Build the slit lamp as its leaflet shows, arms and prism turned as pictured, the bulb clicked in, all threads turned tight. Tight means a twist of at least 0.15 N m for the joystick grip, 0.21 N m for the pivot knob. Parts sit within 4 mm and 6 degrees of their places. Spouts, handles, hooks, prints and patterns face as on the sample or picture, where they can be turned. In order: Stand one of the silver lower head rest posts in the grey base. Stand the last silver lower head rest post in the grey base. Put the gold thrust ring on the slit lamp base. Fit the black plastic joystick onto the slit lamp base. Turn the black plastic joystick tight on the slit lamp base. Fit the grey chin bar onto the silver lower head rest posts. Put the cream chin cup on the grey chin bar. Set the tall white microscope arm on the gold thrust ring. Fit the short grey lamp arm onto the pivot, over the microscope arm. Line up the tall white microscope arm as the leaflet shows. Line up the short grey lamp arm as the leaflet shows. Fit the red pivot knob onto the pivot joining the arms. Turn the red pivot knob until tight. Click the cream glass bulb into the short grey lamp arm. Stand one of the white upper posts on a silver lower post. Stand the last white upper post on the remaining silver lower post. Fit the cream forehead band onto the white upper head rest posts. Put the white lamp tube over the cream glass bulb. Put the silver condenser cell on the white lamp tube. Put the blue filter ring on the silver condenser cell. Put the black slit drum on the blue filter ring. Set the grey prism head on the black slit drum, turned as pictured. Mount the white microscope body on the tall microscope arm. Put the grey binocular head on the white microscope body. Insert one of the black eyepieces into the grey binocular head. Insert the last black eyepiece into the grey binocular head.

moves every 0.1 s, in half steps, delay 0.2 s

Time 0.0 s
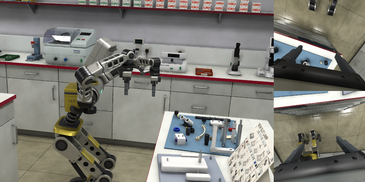C516 R492636718500600500496500400110e436604679 L537659792500600500504500600110e498616852

hold
R500496500 L500496500
R500488500e500488500 L500488500e500488500
R500476500e500474500 L500476500e500474500
R500464500e500462500 L500464500e500462500
R500456500e500458500 L500454500e500458500
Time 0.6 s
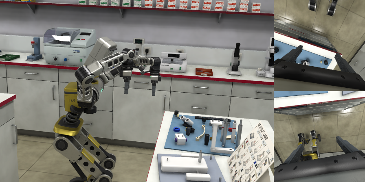C516 R492633718500600500496500400110e436601679 L537656792500600500504500600110e497614852

R500446500e501454503 L500446500e499454497
R500450500e501454503 L500452500e499456497
R500458500e500458500 L500458500e500458500
R500460500e500458500 L500460500e500458500
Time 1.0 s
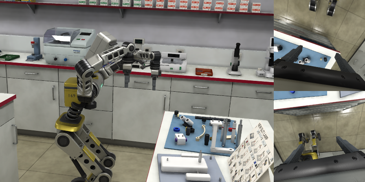C516 R492622718500600500496500400110e436592680 L537646792500600500504500600110e497604851

R500458500e500458500 L500458500e500458500
R500456500e500458500 L500456500e500458500
R500458500e500458500 L500456500e500458500
R500458500e500458500 L500458500e500458500
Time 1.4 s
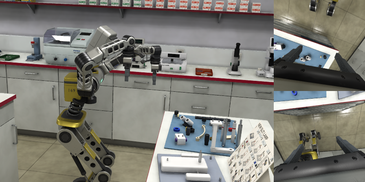C516 R492613718500600500496500400110e436583680 L537637792500600500504500600110e497595851

R500458500e500458500 L500458500e500458500
R500460500e500458500 L500460500e500458500
R500460500e500458500 L500460500e500458500
R500460500e500458500 L500460500e500458500
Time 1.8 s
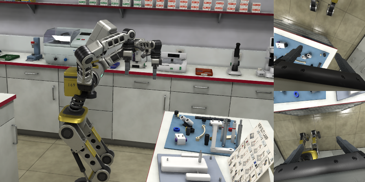C516 R492604718500600500496500400110e436574680 L537628792500600500504500600110e497586851

R500460500e500458500 L500460500e500458500
R500460500e500458500 L500460500e500460500
R500464500e501462498 L500464500e501462503
R500474500e500466496 L500474500e503466503
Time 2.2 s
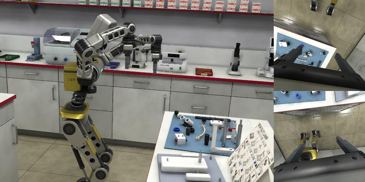C516 R492595718500600500496500400110e436565680 L537619792500600500504500600110e497577851

R500486500e500480496 L500486500e501478503
hold
hold
hold
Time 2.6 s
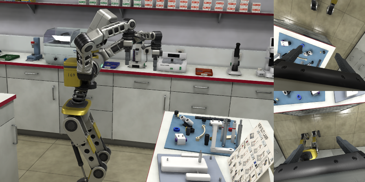C516 R492592718500600500496500400110e436560679 L536616792500600500504500600110e498572852

L500498500
hold
B501500498
B502500494
B504500487
B507500480
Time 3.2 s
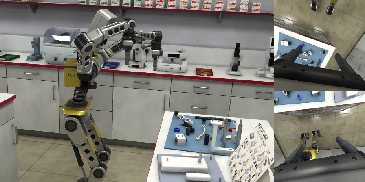C516 R492592718500600500495500400110e436560679 L537615792500600500505500600110e498572851

B509500474
B511500468
L501500498 B513499462
R498500499 B516499456
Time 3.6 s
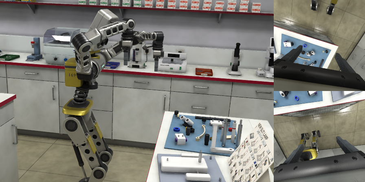C516 R491592713500600500489500401110e431560678 L540615784500600500511500599110e506572845

B517499450
R501500498 B519499445
B520499440
B522499435
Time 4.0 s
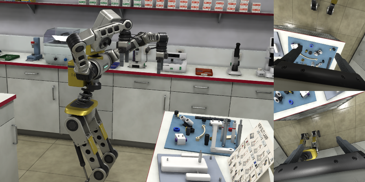C516 R486592703500600500475500403110e422560677 L545615767500600500525500597110e521572831

B524499431
R498500499 L499500497 B525498428
B526498424
B527498421
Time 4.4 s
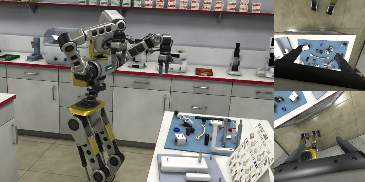C516 R478592691500600500457500410110e409561677 L548615742500600500543500590110e537572808

B528498419
B529498417
B529498415
B529498414
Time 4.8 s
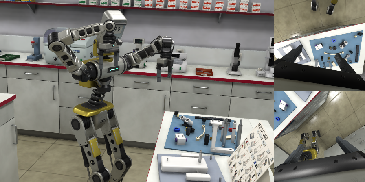C516 R465592678500600500437500423110e394561681 L545615711500600500563500578110e550572777

B529497414
B530497414
B530498414
B529498415
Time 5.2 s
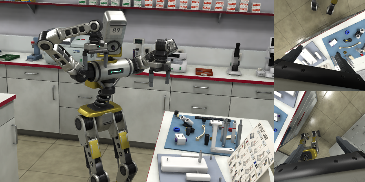C516 R447592668500600500419500441110e380561689 L533615679500600500581500559110e555572742

B528498417
B528498419
B527498421
B526498424
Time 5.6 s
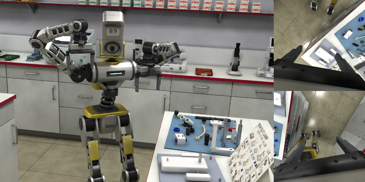C516 R429592663500600500407500463110e369561700 L514615652500600500593500537110e552572708

B525498428
B523498432
B522499436
R500500500 B520499440
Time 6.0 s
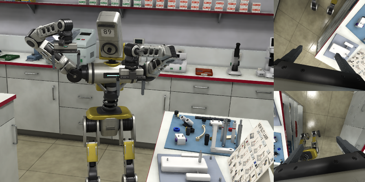C516 R411592662500600500401500485110e362561711 L493615633500600500599500515110e542572680

L502500501 B519499445
B517499451
R500500500 B515500456
B513500462
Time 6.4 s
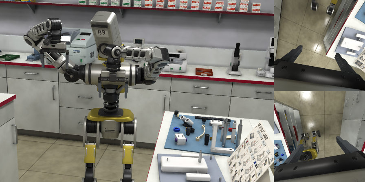C516 R398592665500600500400500502110e358561721 L473615622500600500600500498110e531572660

B511500468
B509500475
L502500501 B506500481
B504500487
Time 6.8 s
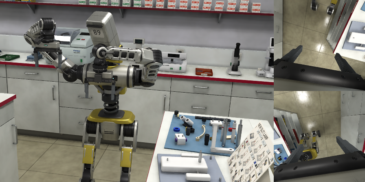C516 R390592667500600500401500513110e357561727 L460615616500600500599500487110e522572649

R503500499 L502498501
hold
hold
hold
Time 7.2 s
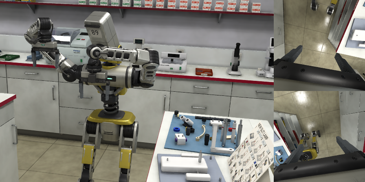C516 R388592668500600500401500516110e356560728 L457615615500600500599500484110e521572647

L500500500
hold
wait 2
L499500497
L496502494498502504500
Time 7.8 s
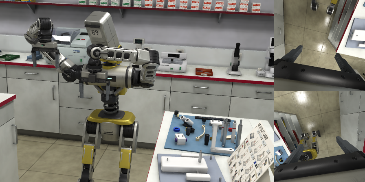C516 R388592668500600500401500516110e357560728 L457615615500600500599500484110e521572647

L494504489496504505500
L492506483492506508500
L487506479491508511500
L485506474490510513500
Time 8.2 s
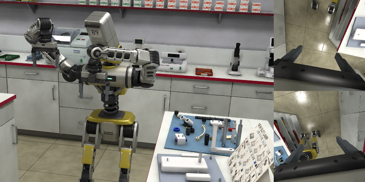C516 R388592668500600500401500516110e357560728 L456616613497600498598502482110e521573646

L484506467487512514500
L482506462484514517500
L479504456481516518500e515510496
L477502451476518520500e517508496
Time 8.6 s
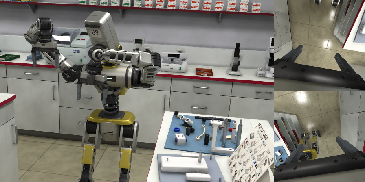C516 R388592668500600500401500516110e356560728 L453617607487599490596510474110e524576645

L476500449473518521500
L475496446471520522500
L475492441467524521500
L476486440463526521500
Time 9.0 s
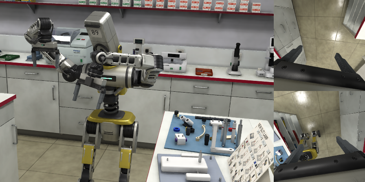C516 R388592668500600500401500516110e356560728 L448618597470592476589518459110e527579644

L478480440458526521500e526518496
L480474439454526522500
L483466443448526519500
L486460446444526519500
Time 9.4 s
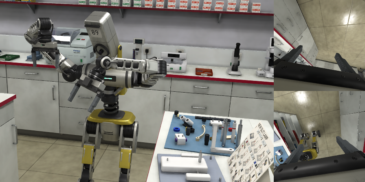C516 R388592668500600500401500516110e356560728 L443614584451577459576516438110e532584642

L489454450440526518500
L495448456436526516500e530524500
L499442467433526515500
L505438478429524513500
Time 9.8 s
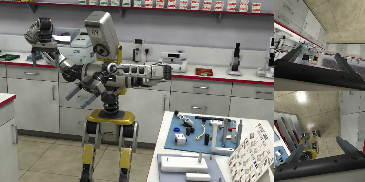C516 R388592668500600500401500516110e356560728 L440605573432548444561495421110e538590641

L509438489425522512500
L515436500421520512500
L522436516419518511500
L528438531417518510500e535530509
